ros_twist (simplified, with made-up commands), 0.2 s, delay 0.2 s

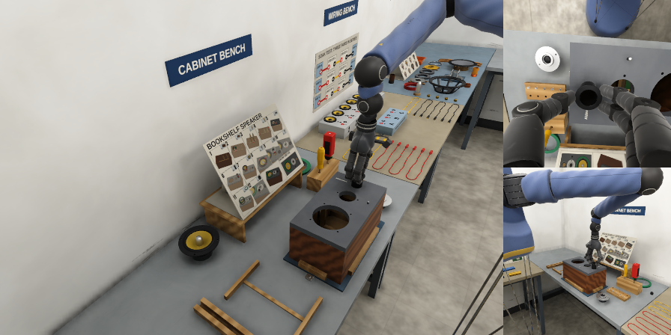R 538 -343 227, 0 0 -100, 20 98 0, 38, tips 0 -30 176, 15 30 178, -15 30 178. Base. Camera 437 629 890, 40 -73 -56, -90 -44 -6

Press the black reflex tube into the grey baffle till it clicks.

twist: {linear: {x: -0.003, y: 0.001, z: -0.035}, angular: {x: 0.00, y: 0.00, z: 0.00}}
gripper: {position: 0.023}
thumb: {thumb_x: 0.000, thumb_y: 0.000, thumb_z: 0.000}
index: {index_x: 0.000, index_y: 0.000, index_z: 0.000}
middle: {middle_x: 0.000, middle_y: 0.000, middle_z: 0.000}
cmd_vel: {linear: {x: 0.000, y: 0.000}, angular: {z: 0.00}}
